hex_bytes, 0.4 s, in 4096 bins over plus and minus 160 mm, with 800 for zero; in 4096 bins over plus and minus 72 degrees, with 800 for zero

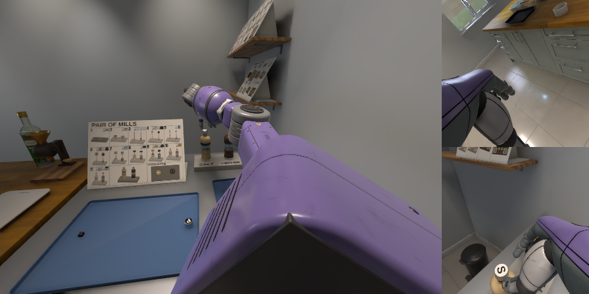R -70 227 777, -29 85 45, 87 3 50, 22, tips 15 21 124, 15 73 125, 7 43 72, -10 40 63. L -376 218 -499, 0 100 0, 96 0 -29, 96, tips 15 12 123, 21 -106 124, 4 -106 125, -13 -107 122. Base. Head -73 24. Camera 1354, 0 40 92, 100 0 0

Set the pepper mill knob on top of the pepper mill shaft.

51B7216B188280173EC4B8008008008008008008008008008007FC811800800800800800800000800800800800800800800800800800800800800800800800800
